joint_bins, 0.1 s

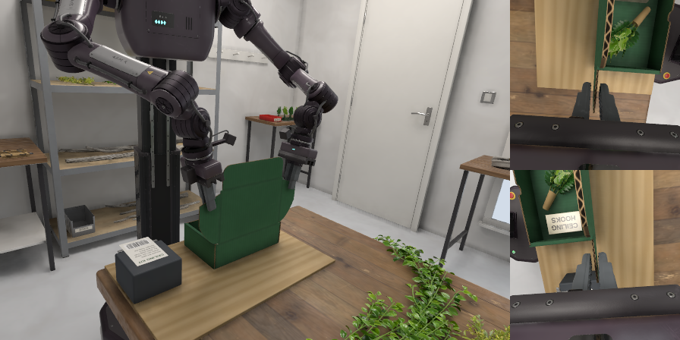R joints 52 14 -73 59 -67 -21 20, 497 -14 204, -4 24 -97, 98 19 1, 9. L joints 19 48 -35 86 -70 -25 19, 436 271 203, 6 -24 -97, -98 -20 -1, 11. Torso joints 944. Base. Camera 1177 -292 517, -82 49 -29, 49 87 7

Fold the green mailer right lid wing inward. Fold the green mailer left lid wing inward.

128 128 128 128 128 128 128 15 128 128 128 128 128 128 128 19 128 128 128 128
